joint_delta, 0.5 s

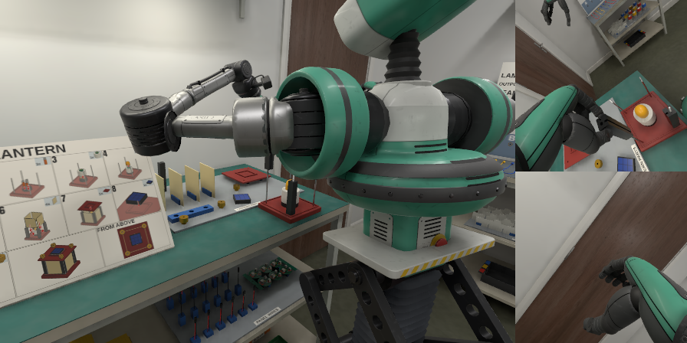R joints 68 95 -48 120 -134 35 -128, 567 -381 331, 64 -1 -77, 77 0 64, 71, tips 15 4 125, 21 90 125, 4 90 125, -12 90 122, -27 91 109. L joints 87 60 -61 119 106 -71 -17, 423 99 243, 0 -5 -100, -25 97 -5, 6, tips 16 -32 124, 17 -60 126, 6 -45 62, -10 -43 56, -22 -42 51. Torso joints 225. Base. Camera -380 513 416, 86 -41 -30, -42 -91 4

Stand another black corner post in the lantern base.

R499500499500499499501500t500501500i500500500m500500500r500499500l500502500 L453515476518464546480494t504474490i504527488m500500500r500500500l500500500
